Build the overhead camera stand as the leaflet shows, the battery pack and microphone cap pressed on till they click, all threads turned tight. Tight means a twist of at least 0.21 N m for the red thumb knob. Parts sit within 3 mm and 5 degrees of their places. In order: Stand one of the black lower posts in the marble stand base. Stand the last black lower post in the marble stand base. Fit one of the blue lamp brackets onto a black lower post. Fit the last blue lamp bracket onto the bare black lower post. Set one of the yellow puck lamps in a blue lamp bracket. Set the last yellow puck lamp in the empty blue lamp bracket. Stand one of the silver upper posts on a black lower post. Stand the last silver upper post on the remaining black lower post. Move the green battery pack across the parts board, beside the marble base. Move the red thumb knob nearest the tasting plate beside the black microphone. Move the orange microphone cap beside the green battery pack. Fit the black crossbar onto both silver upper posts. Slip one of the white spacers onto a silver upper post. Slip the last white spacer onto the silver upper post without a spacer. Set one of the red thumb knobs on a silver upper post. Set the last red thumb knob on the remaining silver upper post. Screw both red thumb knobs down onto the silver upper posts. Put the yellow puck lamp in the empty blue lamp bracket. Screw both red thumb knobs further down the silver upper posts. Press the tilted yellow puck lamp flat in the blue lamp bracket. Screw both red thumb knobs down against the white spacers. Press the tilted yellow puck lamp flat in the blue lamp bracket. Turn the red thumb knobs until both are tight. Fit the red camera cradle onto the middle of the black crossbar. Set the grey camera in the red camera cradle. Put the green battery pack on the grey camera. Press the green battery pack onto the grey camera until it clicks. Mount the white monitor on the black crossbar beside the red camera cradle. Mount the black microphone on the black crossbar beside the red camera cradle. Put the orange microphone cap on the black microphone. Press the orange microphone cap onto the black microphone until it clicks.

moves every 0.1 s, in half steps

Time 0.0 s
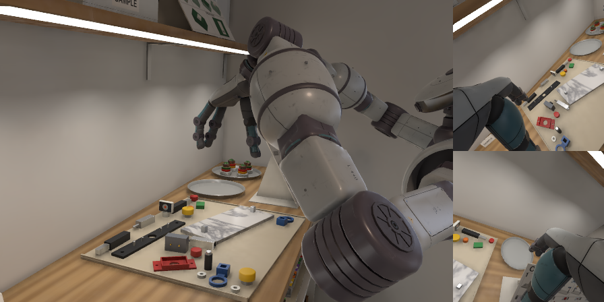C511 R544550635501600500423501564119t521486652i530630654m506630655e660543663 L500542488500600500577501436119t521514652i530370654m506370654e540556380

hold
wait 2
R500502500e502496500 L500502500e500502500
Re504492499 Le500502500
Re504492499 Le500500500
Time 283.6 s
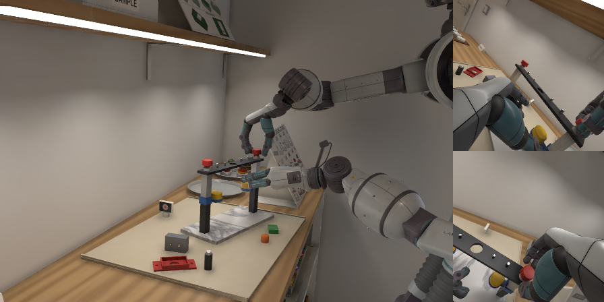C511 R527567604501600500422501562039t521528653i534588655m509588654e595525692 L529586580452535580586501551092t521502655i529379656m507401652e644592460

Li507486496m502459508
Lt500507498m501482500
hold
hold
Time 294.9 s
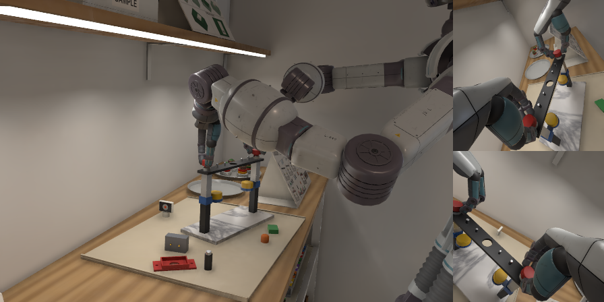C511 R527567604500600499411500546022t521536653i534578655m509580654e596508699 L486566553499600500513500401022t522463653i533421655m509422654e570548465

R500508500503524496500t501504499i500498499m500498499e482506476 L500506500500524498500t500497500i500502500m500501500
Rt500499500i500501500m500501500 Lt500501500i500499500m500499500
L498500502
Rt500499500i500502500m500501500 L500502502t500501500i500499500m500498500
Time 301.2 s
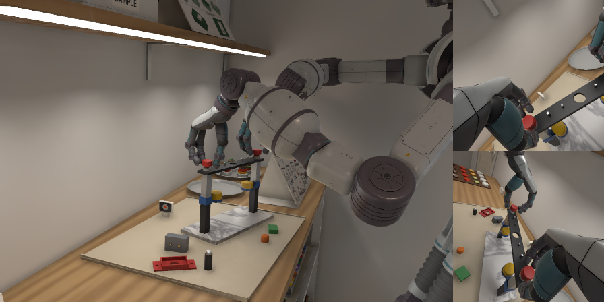C511 R528567604501600501407501462039t521528653i534587654m509587654e608498714 L486565553500600500583500445040t522472653i534412654m508412654e579561465

R496496499498430500500 L498498500500430502500
R498496502498434500500t500501500i500499500m500499500 L500498500498434502500t500498500i500502500m501502500
R498498502496436499500t500505500i500496500m500495500 L502500500498434500500t500495500i500505500m501505500
R498496502496438499500t500508500i500493500m500492500 L502498502498436500500t500492500i500508500
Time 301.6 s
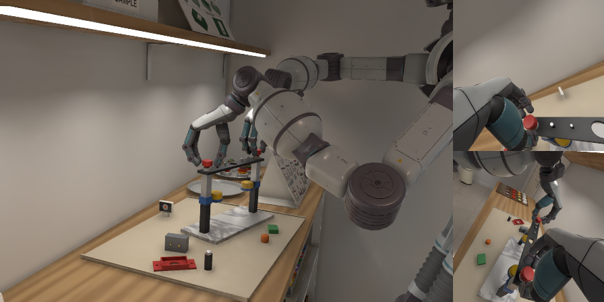C511 R527567604501600501436501423036t521529653i534586654m509586654e610495716 L486565553499600501600501492036t521470653i534414654m509415654e578565472

R498498500498438500500t500509500i500497500m500496500 L500498502498438500500t500495500i500504500m500505500
R498500500498444500500t500503500i500496500m500495500e488556486 L500500502496444499500t500497500i500505500m500505500
R498500498498454500500t500497500i500496500m499500500 L500502500496454499500t500501500i499500500m499500500
R500502500498480498500 L500500500498480500500t501497499i499502499m500501499
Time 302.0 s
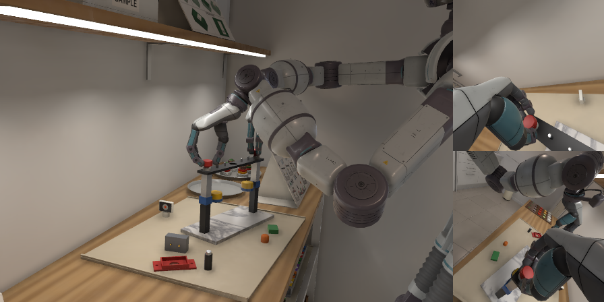C511 R527566604500600500471500404026t521534653i534580654m509580654e608504713 L486565553499600500595500531026t521466653i534420655m509420655e574568483

R500498498500508498500t500503500i499501500m500499500 L500498500498510500500t501492498i499503499m500502498
R502500498502534498500t501509499i499500500m500497499 L500500498498534500500t501490498i500505499m500504499
R502500498500548500500t501507499 L500502498500548500500
R502502498500558500500i500498499e517486517 L500502498500558500500t500491498i500506499m500504499
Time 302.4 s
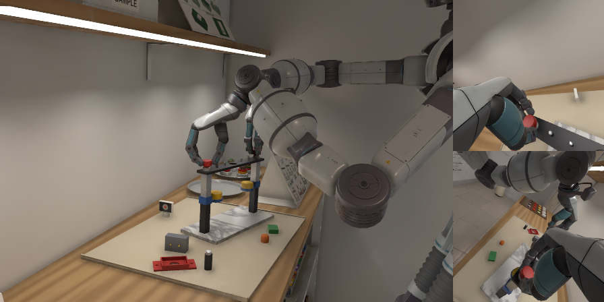C511 R527566604501600500454501411024t521536653i533581655m509580654e609501715 L486565553499600499599501513024t522464653i534420654m509420654e575567478

R500502500500564500500t501505499i500497499m500497499 L500502498500564500500t500491498m500504499
R500502500500566500500t501506499i500497499 L498502498502568500500t500490498i499506499
R500502500500568502500t501508498i499496499m500496499 L498504498502570498500m500504499
R500504498502570502500t501509498 L498504498502570498500
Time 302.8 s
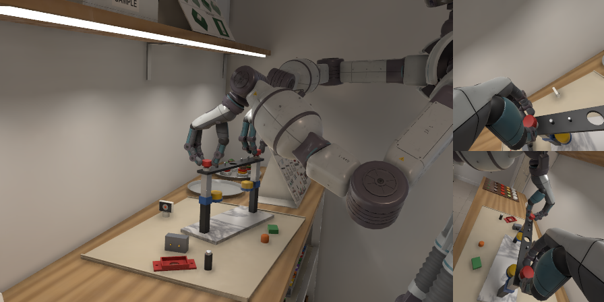C511 R527566604501600500418501442023t521536653i534580654m509579654e611500716 L486565553499600499594500466023t522464653i534421655m509421654e578563468

R500504498502574500500m500495499 L498504500502576498500
R498504500502580500500t501510498i499494499 L498506500502582498500
R498506500502582500500m500494498 L496506499502584498500
R498506498502580500500e454514449 L496506499502580498500
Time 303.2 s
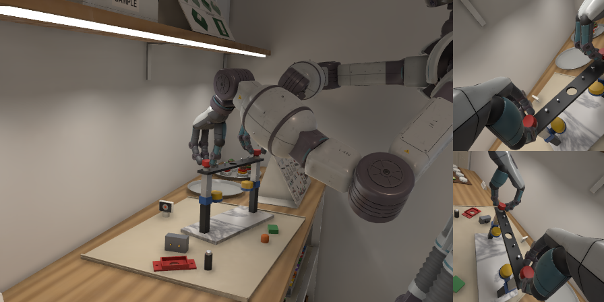C511 R527567604501600499400501495022t521536653i533579654m509579654e605504711 L486565553499600499560500420023t522464653i534421655m509421654e577557464

R498506500502572498500 L498506500502572498500
R498508500502562498500 L498508500500562498500
R500508500502548498500e465510457 L498508500500548498500
R500508500504536499500t502509498i500497499m500497499 L498508502500536498500t500492498
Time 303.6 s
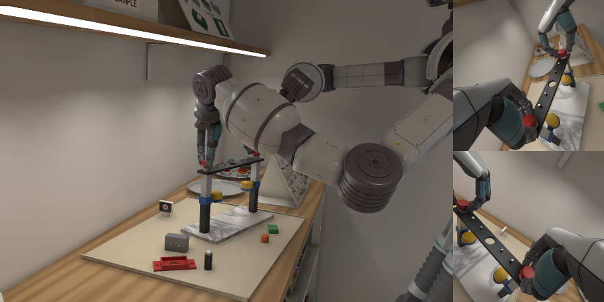C511 R527567604500600498408501540022t520536653i533579654m509578654e598507701 L486566553499600500520500402022t522464653i534421655m509421654e572554467

R500508500504520499500t501503500i500499500m500499500 L498506502500522498500t500497500i500502500m500501500
Rt500499500i500501500m500501500 Lt500501500i500499500m500499500
R500506502
Rt500499500i500501500m500501500 Lt500501500i500499500m500498500
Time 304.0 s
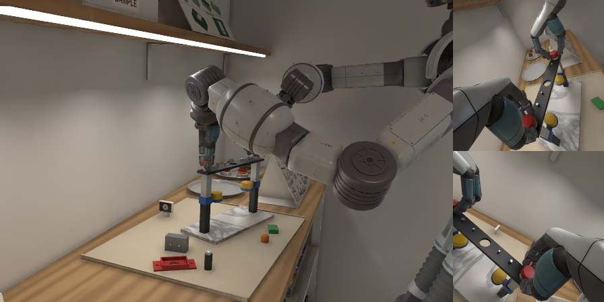C511 R527568604501600500412501548025t520534653i534580654m509579654e595507699 L486566553499600500511500401025t522465653i534420655m509421654e570553469

Rt500499500i500501500m500501500 L500500500t500501500i500499500m500498500
Rt500498500i500503500m500503500 Lt500503500i500497500m500497500
Rt501493500i500506500m500507500 Lt500507500i500492500m500493500
Rt501494500i500506500 Lt500506500i500493500
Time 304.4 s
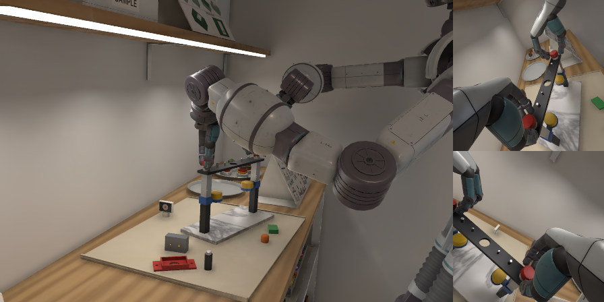C511 R527568604501600500412501547034t521530653i534584654m509584654e595507699 L486566553499600500511500401035t522470653i534414655m509415654e570553469

Rt501497500m500505500 Lt500503500i500496500
Ri500502500
hold
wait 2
R500502500500486500500 L500502500500484500500
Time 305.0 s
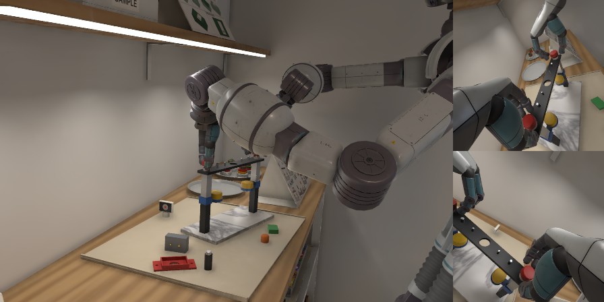C511 R527568604501600500412501547039t521528653i534587654m509588654e595507699 L486566553499600500511500401039t521471653i534412655m509413654e570553469

R500502500500466500500 L500502500500464500500
R500498500498438500500e538486550 L502500500500436502500e533522475
R502494502498418500500 L502496500500414502500e540536483
R502494502498408502500 L504496501500404500500
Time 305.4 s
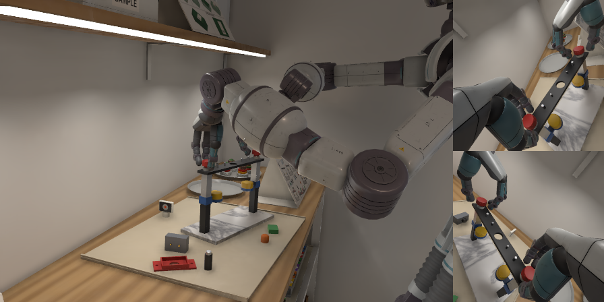C511 R527568604502600501400502509039t521528653i534587654m509588654e602504707 L486566553500600500551500414039t521471653i534412655m509413654e576557465

R502494502498408502500e551482554 L502496500500402502500
R500496502496414501500 L500498502500408502500
R498496502496422499500e526464527 L498498502500418502500
R496498501496430499500t500502500 L500498500498426502500t500498501i500502500
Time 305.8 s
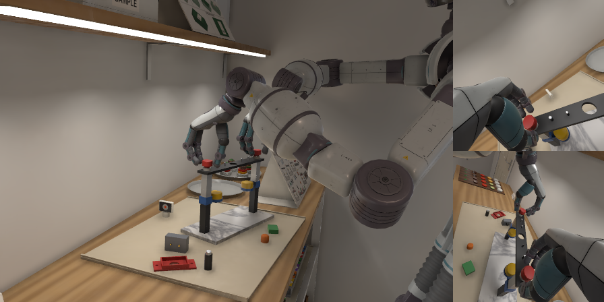C511 R528567604501600501414502449039t521528653i534587654m509588654e610500715 L486565553500600501593500463039t521471653i534412655m509413654e579563467

R496494501496434499500t500505500i500496500m500497500e503462505 L500498500498430502500t500495501i500505500m500504501
R498498500498436500500t500506500i500493500m500493500 L502500502498432500500t500494500i500506500m500507501
R498494500498436500500t500505500i500496500m500491501 L500498502498432500500t500493499i500506499m500505500
R498498500498444500500t500504500i500496500m500496500 L500500502498440500500t500494500i500506500m500505500
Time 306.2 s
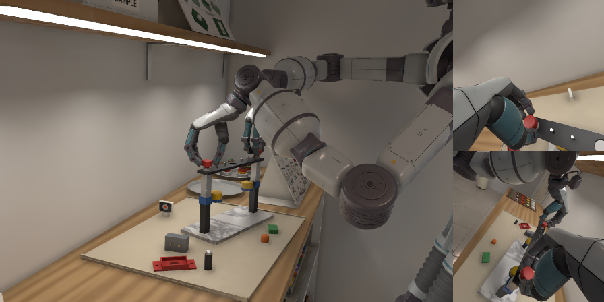C511 R528566604501600501447501415028t521534653i534582654m509582654e609496715 L486565553499600501599501512028t521466654i534418655m509418655e576567478

R498500502498454500500t500504500i500496500m500496500 L500502502498452500500t500498499i500501499m500501499
Rt500502499i500499500m500499499 Lt501495498i499502499m500502499
R500500498498504498500t500506498i499498499m500497499e500492500 L500502500496504499500t502490497i499504499m500504498
R500500498500530498500t501511497i499496499m500496498 L500500498496530499500t502491498m500503499
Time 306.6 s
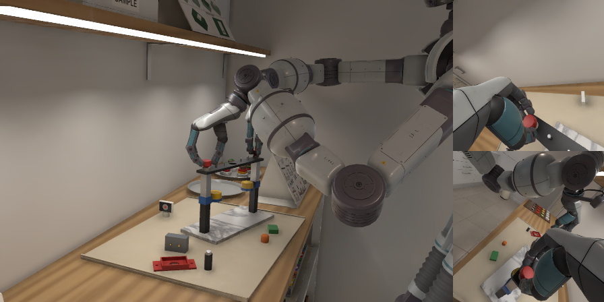C511 R527566604501600500463500407024t522535653i534580654m509580654e608499714 L485565554499600500595501531024t521464653i534419654m509420654e574568483

R500500498500546500500 L502500498500546500500t501494499i499504499
R502502498500554500500i500495499m500494498e512488512 L502502498500556500500t501494499
R502502500500560500500t501510498e510508510 L500502498500560500500t500492498i499505499m500503499
R500502500500564500500 L498504500502564498500t500490498i499506499m499503499
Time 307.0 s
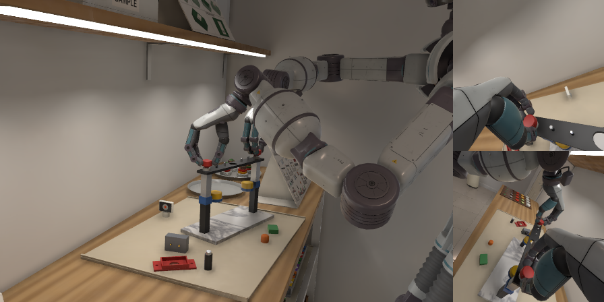C511 R527567604502600500432501427023t521536653i534580654m509579654e610496716 L486565553499600499600501493024t522464653i533419654m509421654e577565474

R500502500500568500500 L498504500502568498500
R500504500502570500500 L498504498502572498500t500489498m500504499
R500504498502576500500 L498504498502578498500
R498504498502580500500e466518465 L498506500502580498500
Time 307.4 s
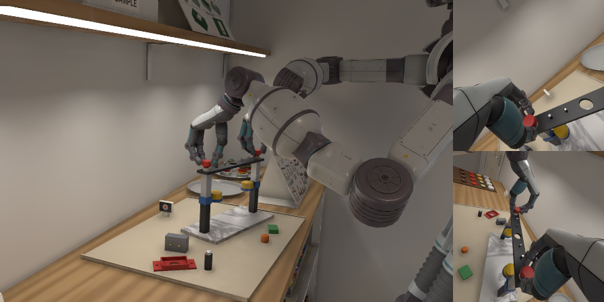C511 R528567604502600499404501471022t521536653i534579654m509579654e608499714 L486565553499600499583500445023t522463653i533420655m509421654e579560465

R498506500502578500500 L498506500502580498500
R498506500502574500500e454512451 L498506500502576498500
R498506500504566499500 L498508500502568498500
R498506500504558499500 L498508500500558498500
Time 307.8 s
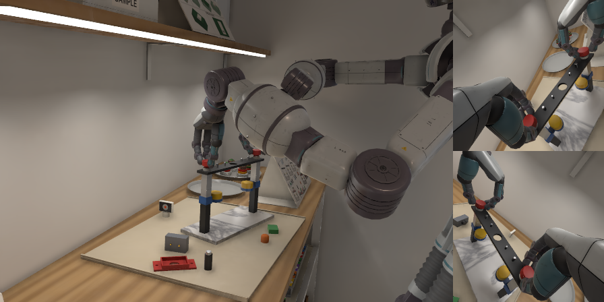C511 R527567604501600499403501523022t521536653i534579654m509579654e600502705 L486565553499600500543500410023t522463653i533420655m509421654e575556465

R498508500502546498500 L498508500500546498500
R500508500502534498500t502508498i499497499m499496499e477504469 L498508502500534498500t500492498i500505499m500503499
R500508500502518498500t501503500i500499500m500499500 L498508502500518500500t500497500i500502500m500501500
Rt500499500i500501500m500501500 Lt500501500i500499500m500499500
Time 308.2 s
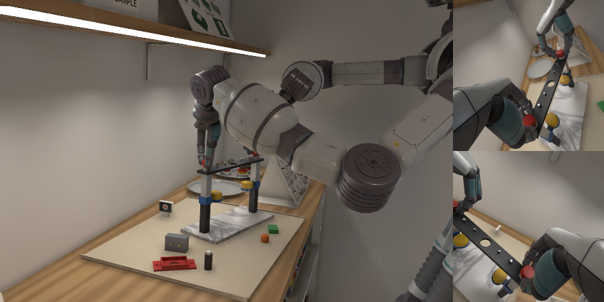C511 R527567604501600499412501547023t521536653i534579654m509579654e595503699 L486566553499600500520500402023t522463653i534420655m509421654e572554468

hold
Rt500499500i500501500m500501500 Lt500501500i500499500m500498500
R500500502502500500500t500499500i500502500m500502500 Lt500501500i500499500m500498500
Rt500497500i500503500m500504500 Lt500503500i500496500m500496500
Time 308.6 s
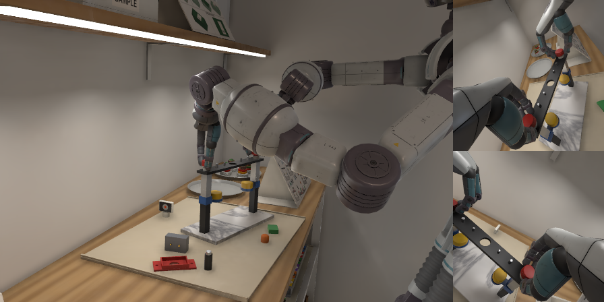C511 R527568604501600500412501547026t521534653i534581654m509580654e595503699 L485566553499600500520500402026t521465653i534418655m509419654e572554468

Rt500493500i500506500m500507500 Lt500507500i500493500m500493500
Li500495500
Rt501497500i500504500
hold
